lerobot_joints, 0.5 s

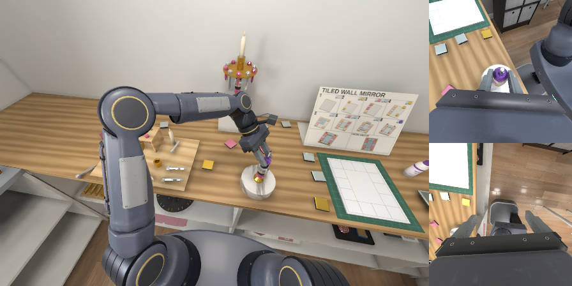R joints -3 -32 -27 88 -35 110 41, 118 -484 1192, 0 0 -100, -98 -21 0, 110. L joints -19 41 19 83 12 65 -88, 396 -128 1041, -33 -56 -76, -87 50 0, 32. Torso joints 494. Base. Head 8 49. Camera 49 10 1504, 65 9 -75, 14 -99 0
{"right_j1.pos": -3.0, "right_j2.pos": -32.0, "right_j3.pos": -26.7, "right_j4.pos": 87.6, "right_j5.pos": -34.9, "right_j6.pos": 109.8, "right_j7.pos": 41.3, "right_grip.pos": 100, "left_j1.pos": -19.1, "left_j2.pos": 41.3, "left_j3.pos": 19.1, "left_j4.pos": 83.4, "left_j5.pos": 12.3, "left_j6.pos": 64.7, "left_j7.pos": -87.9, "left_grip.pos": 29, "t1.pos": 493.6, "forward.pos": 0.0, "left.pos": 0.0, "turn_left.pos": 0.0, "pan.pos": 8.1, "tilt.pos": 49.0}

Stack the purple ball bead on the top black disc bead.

{"right_j1.pos": -3.0, "right_j2.pos": -32.0, "right_j3.pos": -26.7, "right_j4.pos": 87.6, "right_j5.pos": -34.9, "right_j6.pos": 109.8, "right_j7.pos": 41.3, "right_grip.pos": 100, "left_j1.pos": -19.1, "left_j2.pos": 41.3, "left_j3.pos": 19.1, "left_j4.pos": 84.0, "left_j5.pos": 12.1, "left_j6.pos": 64.0, "left_j7.pos": -88.2, "left_grip.pos": 43, "t1.pos": 493.6, "forward.pos": 0.1, "left.pos": 0.0, "turn_left.pos": 0.0, "pan.pos": 8.1, "tilt.pos": 49.0}
